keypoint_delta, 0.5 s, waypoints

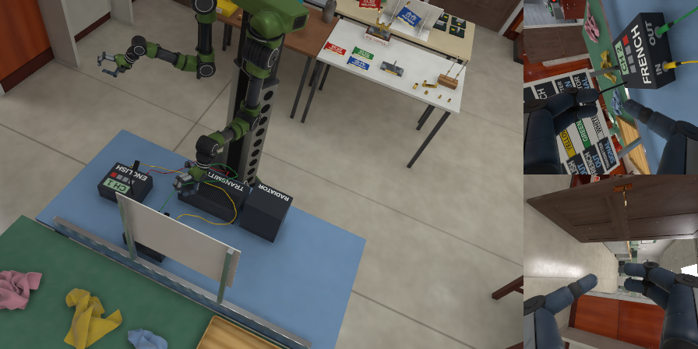R -600 1344 1620, -94 26 -20, -26 -96 -5, 32, tips 0 -25 129, 12 24 131, -12 24 131. L -123 1397 942, -58 46 -67, 49 86 17, 31, tips 0 25 129, 12 -24 131, -12 -24 130. Base. Camera 1631, 13 78 61, 99 -16 0

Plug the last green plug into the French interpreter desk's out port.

R500500500t500500500i500499500m500499500 L522475508511468465541449457t500500500i500499499m500499500 B500500500
